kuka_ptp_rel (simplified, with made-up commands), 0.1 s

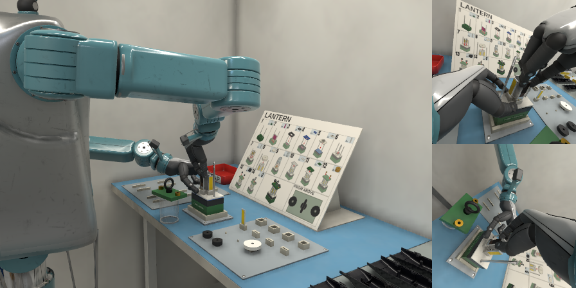R joints 90 12 -105 86 78 -35 -13, 488 79 127, 26 -1 -97, 4 100 0, 1, tips 15 35 124, 16 58 125, 6 44 63. L joints 24 36 -39 91 83 -23 20, 505 102 70, 1 -86 -52, -100 2 -5, 20, tips 19 -21 124, 18 -67 125, 6 -45 63. Torso joints 342. Base. Camera -88 -911 455, 52 83 -21, 85 -53 1

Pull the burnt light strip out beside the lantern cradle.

R: PTP_REL {A1 -0.01, A2 -0.03, A3 0.01, A4 -0.06, A5 0.05, A6 0.00, A7 -0.06}
R: GRIP(0.1)
L: PTP_REL {A1 0.02, A2 -0.01, A3 0.01, A4 -0.05, A5 0.06, A6 -0.01, A7 -0.06}
L: GRIP(4.7)
